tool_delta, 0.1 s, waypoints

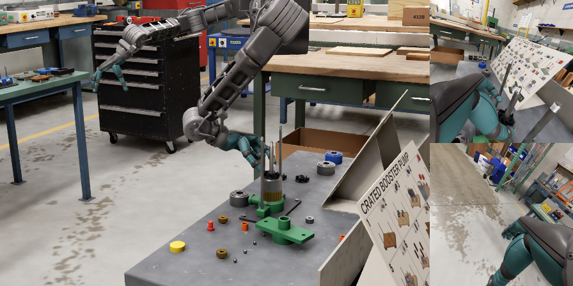R -413 455 2188, 0 100 0, -100 0 -4, 96, tips 15 -12 123, 21 106 124, 4 106 125, -13 107 122. L 128 527 1485, 63 67 -40, -54 0 -84, 36, tips 15 -11 124, 15 -81 125, 7 -44 67, -10 -42 59. Base. Camera 663, -1 30 95, 100 2 0

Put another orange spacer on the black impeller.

L490533489503491497499t499498500i500500500m499500506r500501505 B500500500
